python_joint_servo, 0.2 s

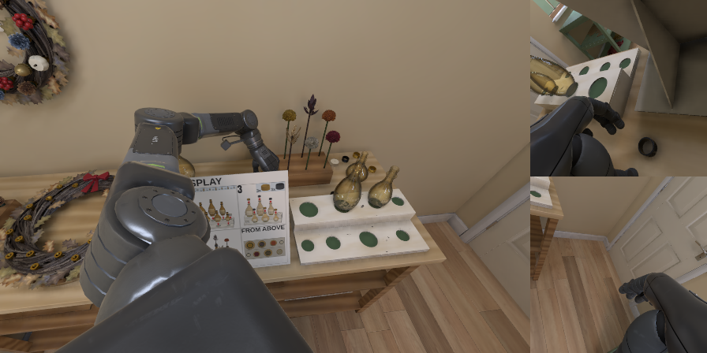R joints -54 65 68 127 83 -70 3, 300 -440 1085, 0 0 -100, 98 20 0, 96, tips 15 -12 123, 21 106 124, 4 106 125, -13 107 122, -28 104 102. L joints 50 73 -71 62 128 -74 -106, 372 506 892, 0 0 -100, -17 99 0, 54, tips 15 -13 124, 23 -81 126, 7 -81 126, -10 -41 66, -22 -39 60. Torso joints 388. Base. Head 53 46. Camera 38 64 1482, 42 56 -72, 79 -61 0
right.servo_j([-0.943, 1.137, 1.179, 2.222, 1.444, -1.226, 0.055])
right.gripper.move(0.096)
right.move_thumb(0.015, -0.012, 0.123)
right.move_index(0.021, 0.106, 0.124)
right.move_middle(0.004, 0.106, 0.125)
right.move_ring(-0.013, 0.107, 0.122)
right.move_little(-0.028, 0.104, 0.102)
left.servo_j([0.871, 1.275, -1.234, 1.085, 2.233, -1.295, -1.847])
left.gripper.move(0.054)
left.move_thumb(0.015, -0.013, 0.124)
left.move_index(0.023, -0.081, 0.126)
left.move_middle(0.007, -0.081, 0.126)
left.move_ring(-0.010, -0.041, 0.066)
left.move_little(-0.022, -0.039, 0.060)
torso.move(0.388)
base.move(0.000, 0.000, 0.000)
head.move(0.919, 0.797)

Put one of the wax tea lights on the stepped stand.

left.servo_j([0.847, 1.291, -1.217, 1.068, 2.272, -1.204, -1.742])
left.move_thumb(0.015, -0.012, 0.124)
left.move_middle(0.006, -0.081, 0.126)
left.move_little(-0.021, -0.039, 0.060)
